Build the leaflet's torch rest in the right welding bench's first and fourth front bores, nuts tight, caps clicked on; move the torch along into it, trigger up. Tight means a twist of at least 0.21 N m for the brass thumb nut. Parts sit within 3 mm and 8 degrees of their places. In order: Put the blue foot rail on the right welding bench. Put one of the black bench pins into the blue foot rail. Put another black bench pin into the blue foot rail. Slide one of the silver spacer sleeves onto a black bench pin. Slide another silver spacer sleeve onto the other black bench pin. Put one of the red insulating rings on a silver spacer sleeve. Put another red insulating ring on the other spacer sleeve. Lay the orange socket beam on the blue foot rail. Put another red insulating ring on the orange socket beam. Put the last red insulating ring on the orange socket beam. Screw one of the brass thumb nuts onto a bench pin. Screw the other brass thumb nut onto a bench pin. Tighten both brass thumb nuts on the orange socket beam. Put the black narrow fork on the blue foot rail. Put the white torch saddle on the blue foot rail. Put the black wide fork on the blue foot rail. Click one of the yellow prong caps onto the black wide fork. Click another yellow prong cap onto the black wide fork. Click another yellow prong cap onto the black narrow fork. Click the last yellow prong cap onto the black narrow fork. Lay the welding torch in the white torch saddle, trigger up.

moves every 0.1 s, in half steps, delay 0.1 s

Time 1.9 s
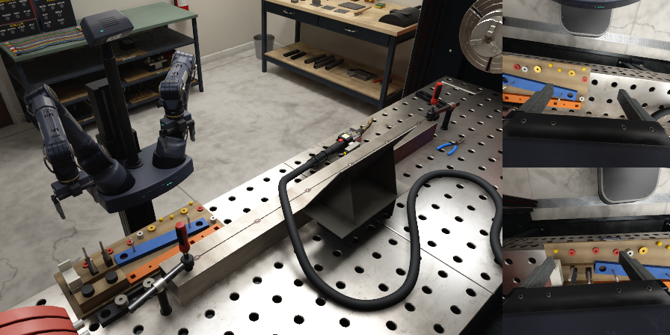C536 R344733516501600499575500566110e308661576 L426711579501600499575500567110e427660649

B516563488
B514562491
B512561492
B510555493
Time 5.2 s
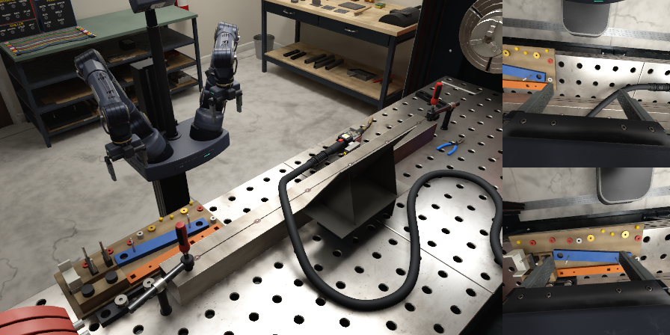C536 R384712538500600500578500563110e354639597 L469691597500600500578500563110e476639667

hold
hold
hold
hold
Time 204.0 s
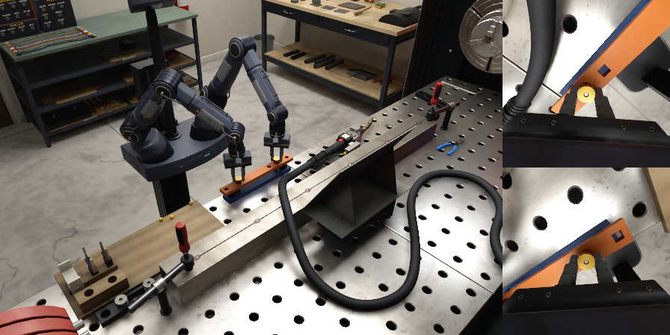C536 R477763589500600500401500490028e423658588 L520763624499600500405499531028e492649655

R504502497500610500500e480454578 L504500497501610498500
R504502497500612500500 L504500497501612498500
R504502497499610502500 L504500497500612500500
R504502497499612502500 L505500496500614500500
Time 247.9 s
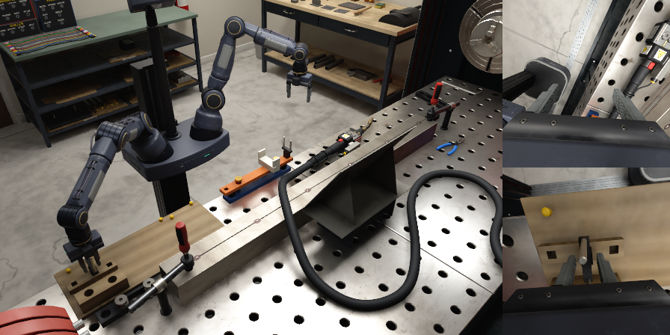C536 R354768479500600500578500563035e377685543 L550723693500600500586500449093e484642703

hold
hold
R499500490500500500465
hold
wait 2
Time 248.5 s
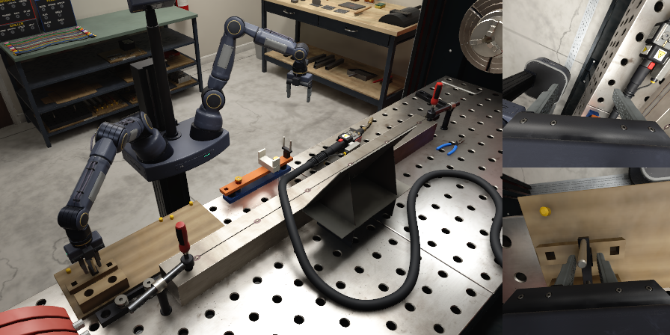C536 R354769479500600500578500563034e377685543 L550723693500600500586500449093e484642703

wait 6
R497502489
hold
hold
R497486489
R497466489
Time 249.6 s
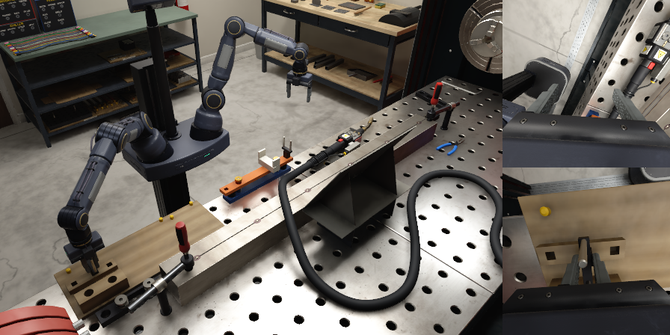C536 R354769479500600500578500563022e377686543 L550723694500600500586500449093e484642703

R500438491
R507420499
R535436524
R562464550
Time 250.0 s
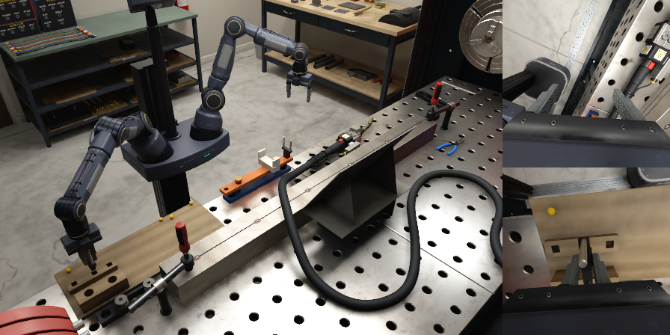C536 R355757480500600500578500563022e377679546 L550723693500600500586500449093e484642703

R579484564e522380592
R581492568
R585496570
R581494568
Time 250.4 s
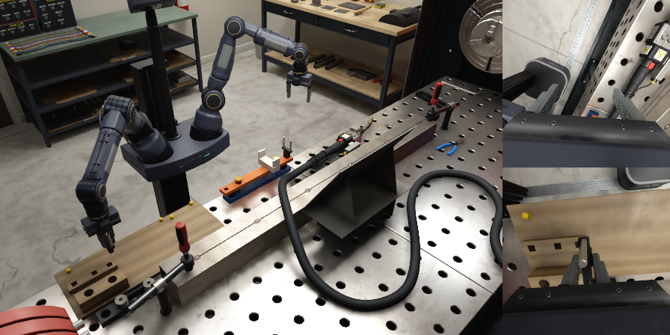C536 R370752494500600500578500563022e386664557 L550723693500600500586500449093e484642703

R585494570
R581494568
R582494566
R584494567e484430596
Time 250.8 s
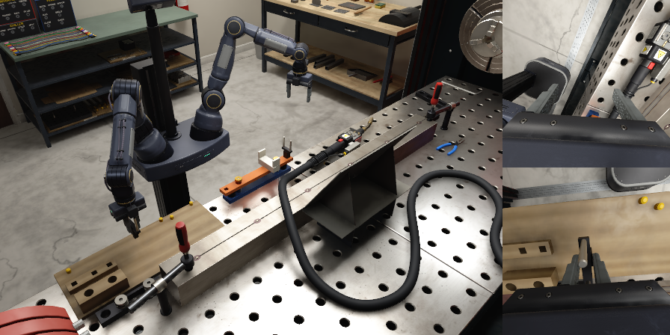C536 R388752510500600500578500563022e391654568 L550723693500600500586500449093e484642703

R584494567499500502500
R582494566
R582492566
R583492564
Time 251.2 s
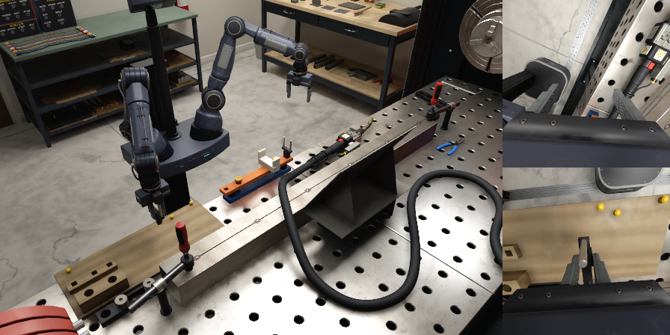C536 R406751527500600500578500563022e398648579 L550723693500600500586500449093e484642703

R585492565
R582494566e475454587
R586494568e479458589
R587494566e476462585
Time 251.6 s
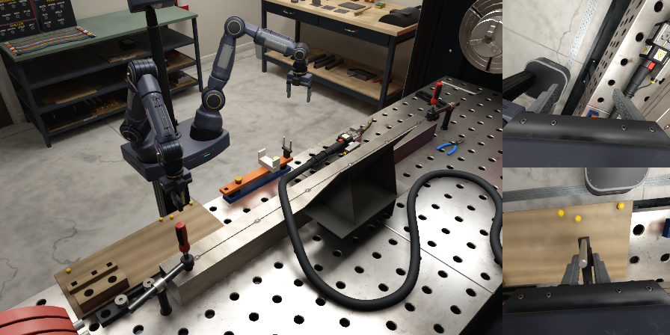C536 R424751543500600500578500563022e403645589 L550723694500600500586500449093e484642703

R584494567e474464584
R587494571e479466584
R588494569e480470582
R584494567e481472581
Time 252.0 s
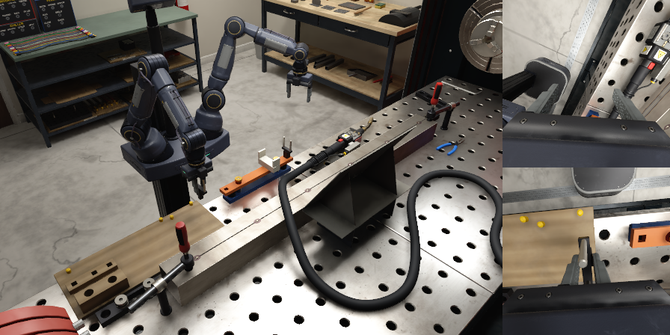C536 R443750560500600500578500563022e411645599 L550723694500600500586500449093e484642703

R581496565e479474580
R574496557e477476574
R560496544e472476567
R543496530501500498500e465472559
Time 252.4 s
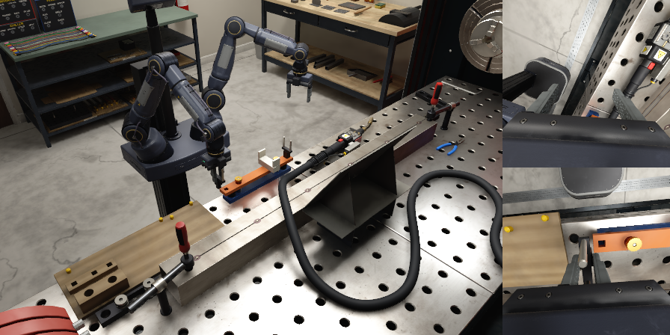C536 R459749574499600500578501563022e418647608 L550723694500600500586500449093e484642703

R523498513e458468548
R511498501e451466539
hold
hold
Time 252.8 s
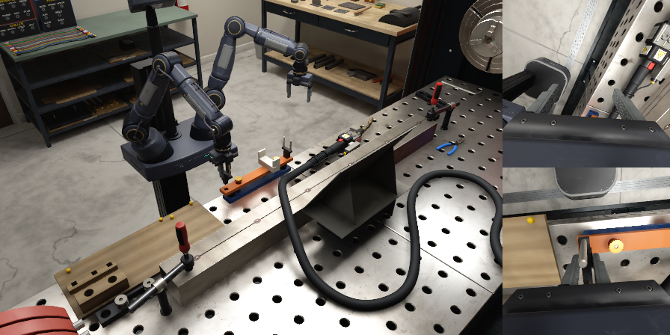C536 R464749579500600501578500563022e420648610 L550723694500600500586500449093e484642703

hold
hold
R506498494
hold
R506498494
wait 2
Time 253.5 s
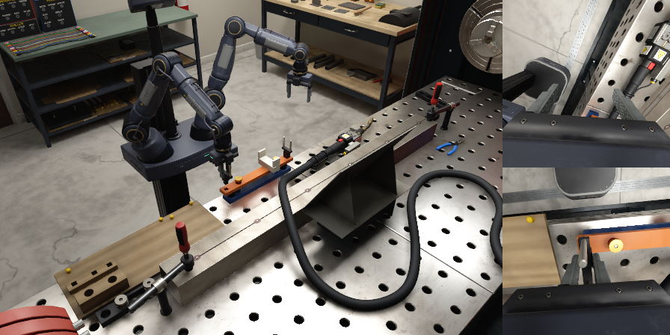C536 R464749579500600501578499563022e421648610 L550723694500600500586500449093e484642703

R505498496
R505504496
R505518496
R503528495
R503530495
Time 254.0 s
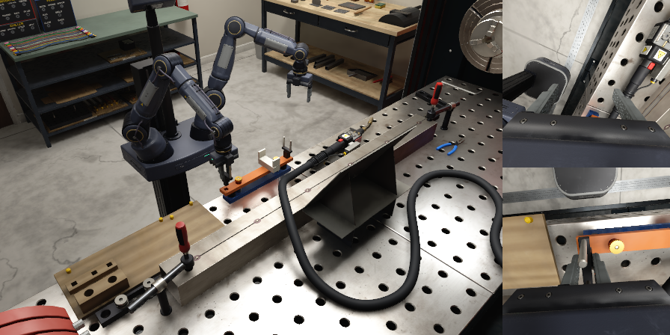C536 R465752579500600501578499563022e421649610 L550723694500600500586500449093e484642703

R504524493
R503520495
R505512496
hold
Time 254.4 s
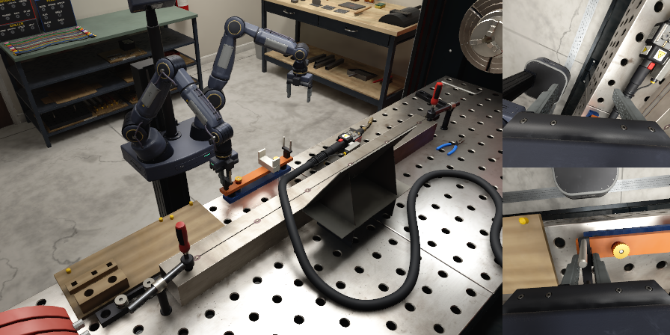C536 R464757579500600500578500563022e424651608 L550723694500600500586500449093e484642703

hold
R505508496
R505516496
R505516496
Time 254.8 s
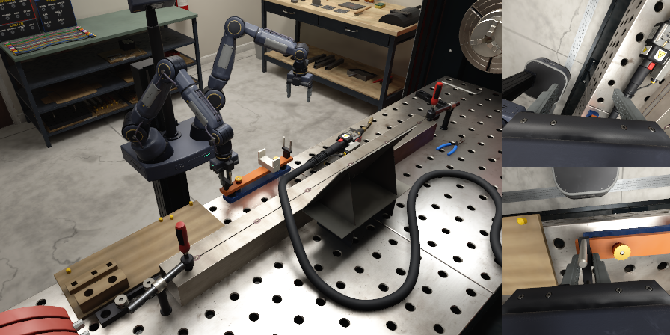C536 R464759579500600500578500563022e425651608 L550723694500600500586500449093e484642703

R505514496500500500510
R505510496500500500509
hold
hold
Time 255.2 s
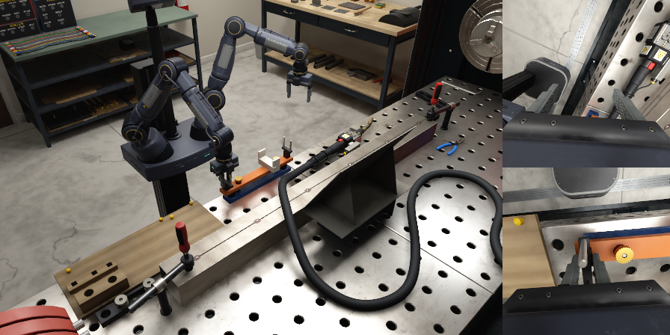C536 R464761579500600500578500563022e426653607 L550723694500600500586500449093e484642703

hold
hold
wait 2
R503484495
R501466494
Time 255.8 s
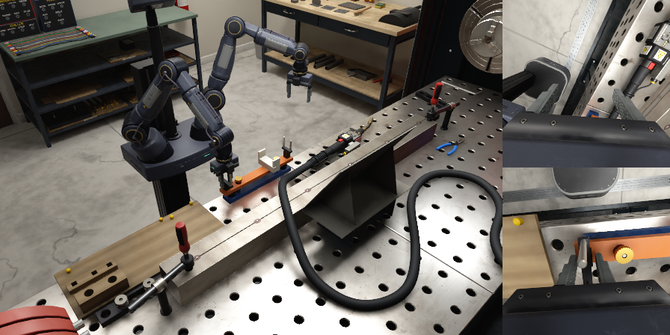C536 R464761579500600501578499563031e426653607 L550723694500600500586500449093e484642703

R492444486
R476432473
R449452456
R425486441499500502500
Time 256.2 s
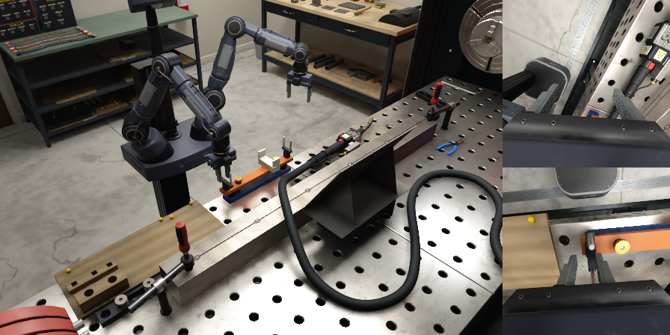C536 R461750577501600500578499563031e419648608 L550723694500600500586500449093e484642703

R416504433e407454508
R413510429
R413512429
R412512428
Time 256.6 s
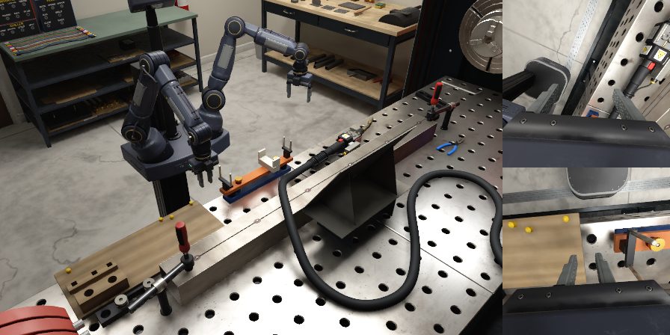C536 R443749564500600501577499563031e410644601 L550723694500600500586500449093e484642703

R411510426496502503500
R411510426
R412510428
R406510426
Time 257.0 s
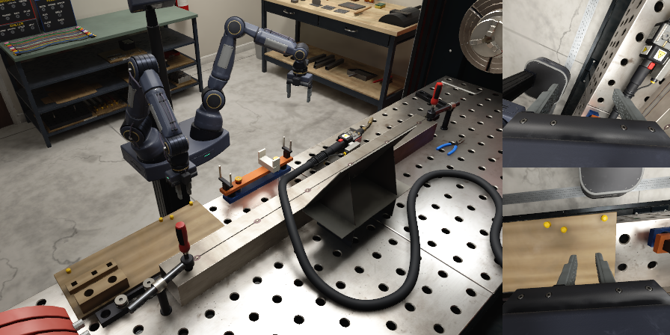C536 R424752550500600500578500563031e401643592 L550723694500600500586500449093e484642703

R408510426e416476506
R410510427499500502500e423478508
R407510428
R407510428
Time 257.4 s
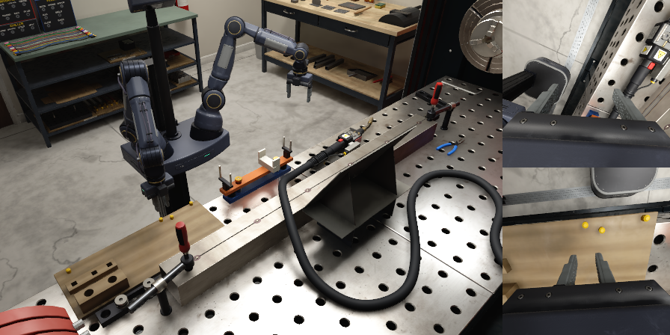C536 R404754536501600501578499563031e395645583 L550723694500600500586500449093e484642703

R407510428
R407510428
R405510427499500502500
R405512427
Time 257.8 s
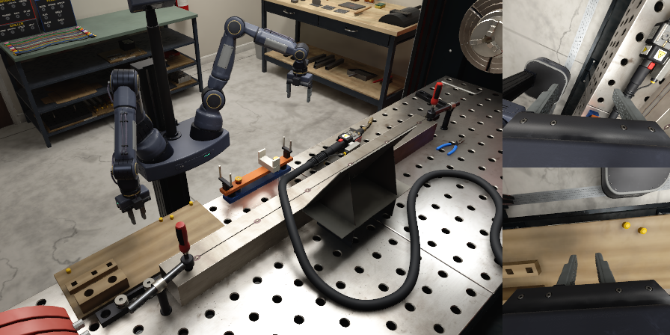C536 R384757523501600501578499563031e388650573 L550723694500600500586500449093e484642703

R406512430
R406512430499500502497e442500493
R406512430e444506490
R406512430e439508487
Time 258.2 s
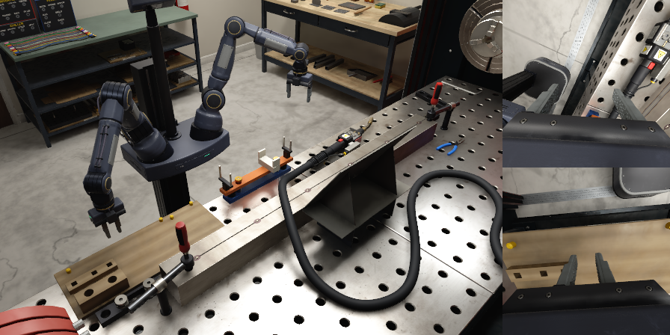C536 R364759509500600501577499563031e382658562 L550723694500600500586500449093e484642703

R408512431e436512488
R404514429e434518484
R413512434e435518489
R422510439
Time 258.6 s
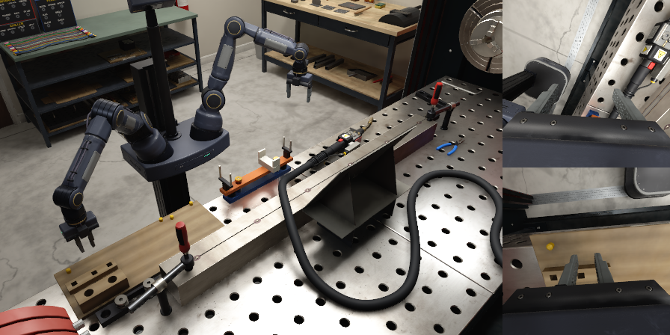C536 R344762495500600501577499563028e374670552 L550723694500600500586500449093e484642703

R439510453
R454508463
R474506477
hold
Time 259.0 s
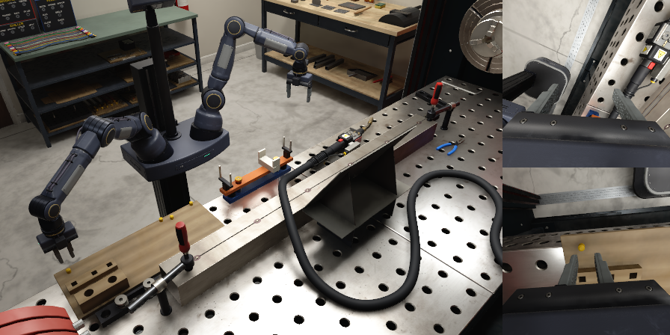C536 R330763486500600501577500563028e365681545 L550723693500600500586500449093e484642703

hold
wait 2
R498502492
R498508492
R498516492
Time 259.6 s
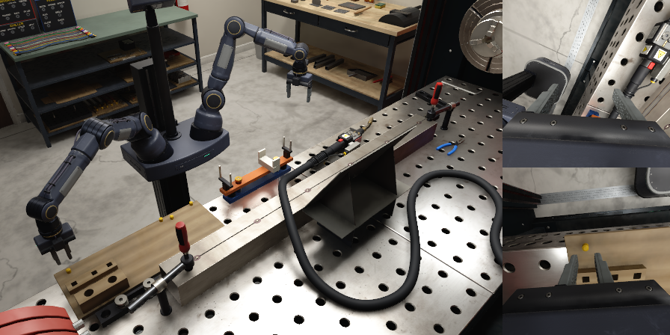C536 R329764485500600500577500563028e365682545 L550723693500600500586500449093e484642703

R495530493
R495546493
R495552493
R498548492
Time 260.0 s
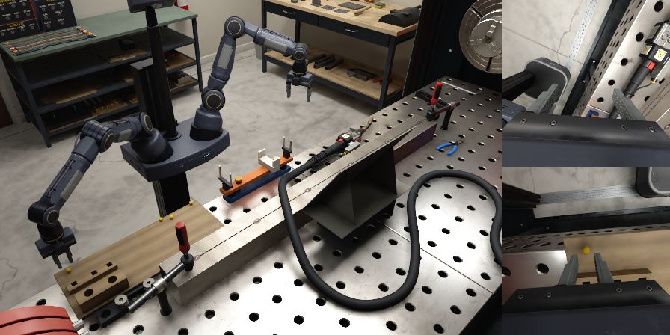C536 R329770485500600500577500563028e364685544 L550723693500600500586500449093e484642703

R498538492
R498528492
R497518494
hold
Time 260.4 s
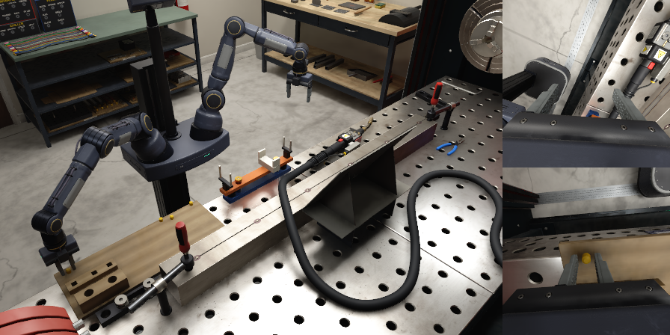C536 R329778485500600500577500563028e364689542 L550723693500600500586500449093e484642703

hold
R498502492500500500473
hold
hold
hold
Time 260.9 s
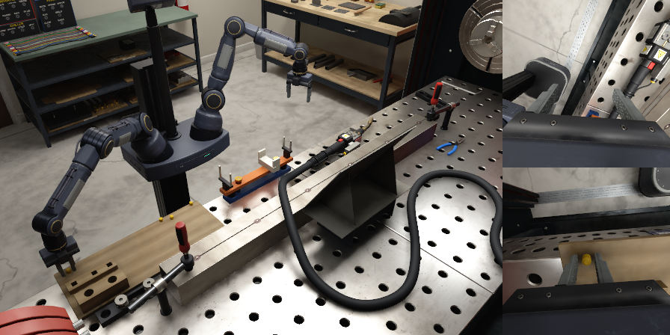C536 R329779485500600500577500563023e364690542 L550723693500600500586500449093e484642703

R498502495
hold
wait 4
R495504493
hold
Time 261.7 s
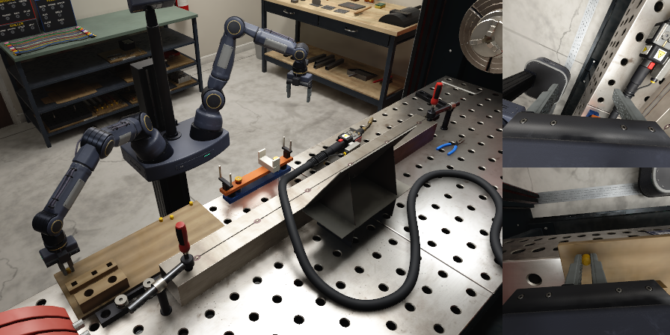C536 R329779485500600500577500563014e364690542 L550723693500600500586500449093e484642703

hold
R497504494
hold
R497502494
R497488494
R502470496
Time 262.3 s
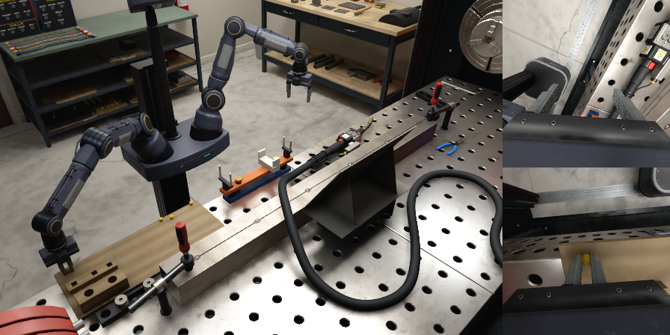C536 R329778485500600500577500563014e363690542 L550723693500600500586500449093e484642703

R526454510
R552450526
R574458541e531382565
R585474549
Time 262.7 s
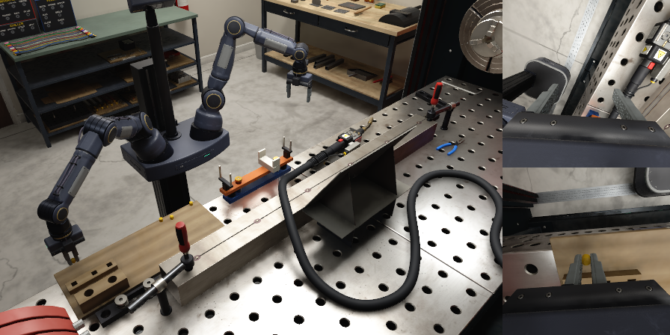C536 R336768489500600499577501563014e368680546 L550723694500600500586500449093e484642703

R595478552
R594478554
R594478554
R591480550
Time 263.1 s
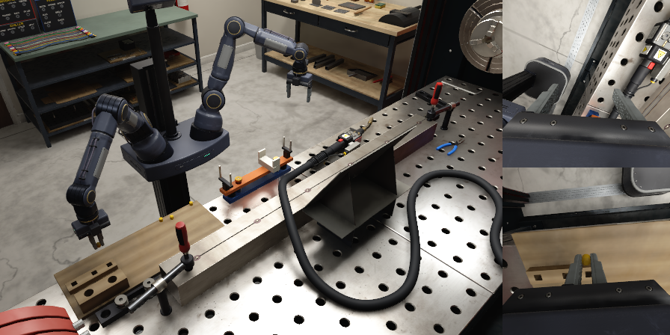C536 R357763502500600499577501563014e379665556 L550723693500600500586500449093e484642703

R591478550
R593478551e500420591
R593476551e496426594
R591478550e489430594
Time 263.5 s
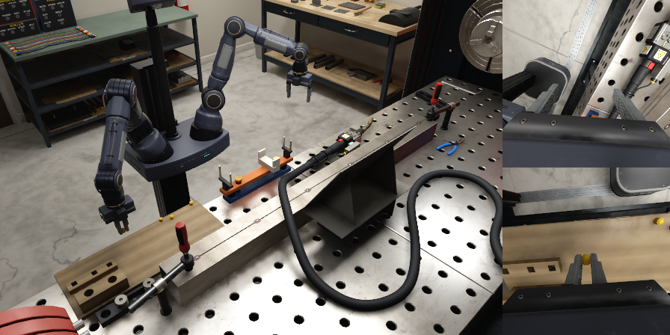C536 R377758515500600500577500563014e386655566 L550723694500600500586500449093e484642703

R590476547
R592474548
R594476549
R591476546
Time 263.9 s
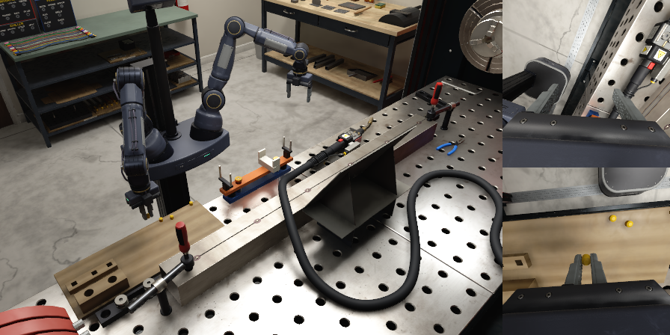C536 R397753527500600500577500563014e393648577 L550723694500600500586500449093e484642703

R591474546
R593474547
R597474549e475456591
R595476548e476458589
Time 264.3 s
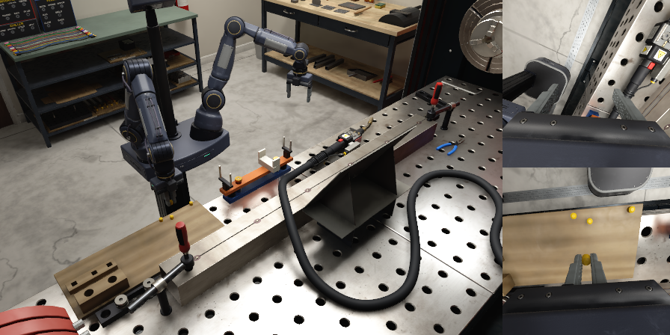C536 R417748540500600501577500563014e398645587 L550723694500600500586500449093e484642703

R596474550497502501500
R596474550
R597476551
R596476550500500500500
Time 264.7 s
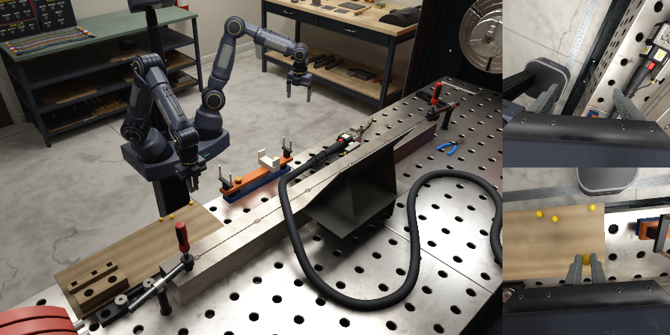C536 R438743552500600500578500563014e406644596 L550723694500600500586500449093e484642703

R596476550
R597476551
R589478547e481476572
R580480542e479478566
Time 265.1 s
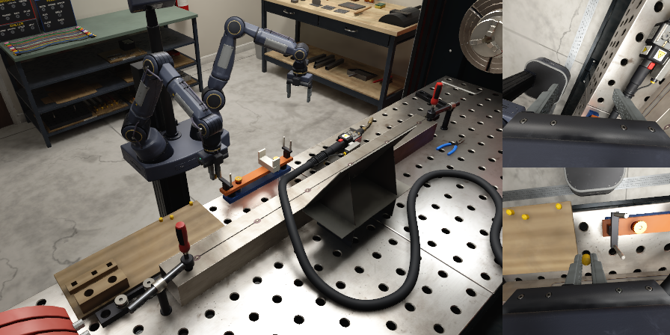C536 R458738564500600500578500563014e414646603 L550723694500600500586500449093e484642703

R567484532e473476561
R549490523
R529494509
hold
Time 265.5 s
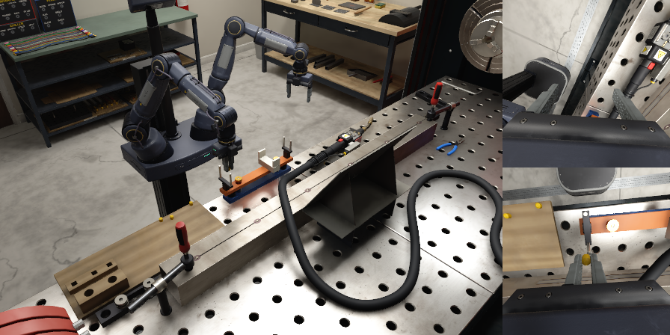C536 R470736572500600500578500563014e420648608 L550723694500600500586500449093e484642703

hold
R503500495500500500500
R505500496
R505510496
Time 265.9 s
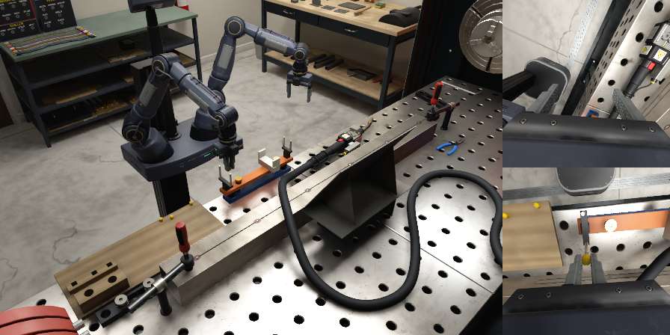C536 R470736572500600500578500563014e420648608 L550723694500600500586500449093e484642703

R505520496
R506522494
R507520495
R505518496
